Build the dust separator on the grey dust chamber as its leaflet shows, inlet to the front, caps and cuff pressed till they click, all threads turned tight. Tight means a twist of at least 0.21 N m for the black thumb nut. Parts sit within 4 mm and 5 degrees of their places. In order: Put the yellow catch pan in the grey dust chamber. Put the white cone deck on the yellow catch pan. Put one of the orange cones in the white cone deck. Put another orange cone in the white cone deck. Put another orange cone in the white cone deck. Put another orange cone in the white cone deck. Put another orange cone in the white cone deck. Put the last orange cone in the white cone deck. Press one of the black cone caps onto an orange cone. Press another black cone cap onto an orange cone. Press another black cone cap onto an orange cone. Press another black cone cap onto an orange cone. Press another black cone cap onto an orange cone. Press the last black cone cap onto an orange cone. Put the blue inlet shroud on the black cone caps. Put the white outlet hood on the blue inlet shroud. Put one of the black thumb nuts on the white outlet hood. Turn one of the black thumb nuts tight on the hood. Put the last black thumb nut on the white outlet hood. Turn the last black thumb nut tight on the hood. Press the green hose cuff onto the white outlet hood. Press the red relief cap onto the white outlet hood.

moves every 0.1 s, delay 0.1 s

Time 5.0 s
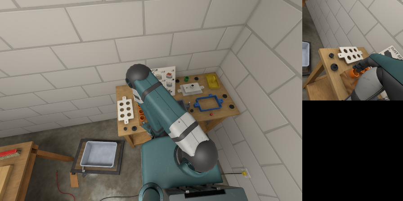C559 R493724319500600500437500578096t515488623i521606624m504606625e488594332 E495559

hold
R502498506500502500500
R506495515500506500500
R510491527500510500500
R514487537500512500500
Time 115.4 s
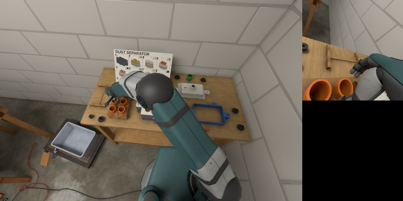C558 R435683366500600500432500574060t515509625i521584625m504585625e502571300 E521558

R501514499t500506500i500495500m500498500
R501507500t500502500i500498500
Rt500507499i500495499m500496499
R500501500t500498500i500502500m501500500
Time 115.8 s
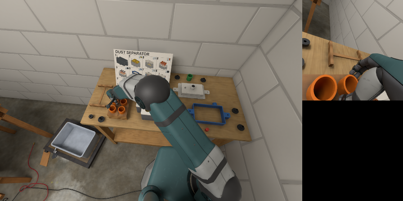C558 R436689366500600500432500574052t515514625i521580625m504582626e500574301 E521558

Rt500504500i500495500m500495500
Rt500504500
Rt500504500m500495500
Rt500504500i500495500m500495500
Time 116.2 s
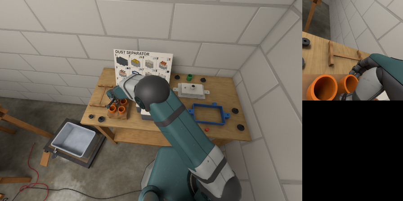C558 R436689366500600500432500574045t516517624i521576625m504578625e500574302 E521558

Rt500504500i500495500m500495500
Rt500499500i499500500m500495500
Rt500505499i500498499m500499499
Rt500511498i500495499m500499499
R500498500t501516497i500491499m500498499
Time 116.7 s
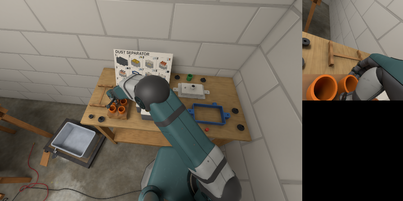C558 R436689366500600500432500574041t516517625i521573625m504573626e500574302 E521558

R500493500m500496499
R501488500i499490498m500494498
R501490500t501514498m500493499
R500495500
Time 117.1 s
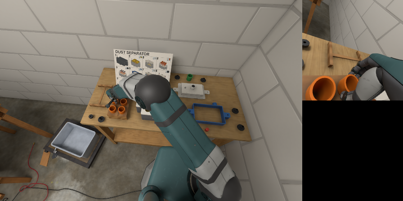C558 R436687366500600500432500574038t516520624i521573626m504575625e501572301 E521558

Rm501495499
hold
R501498500
R501488500500499500500
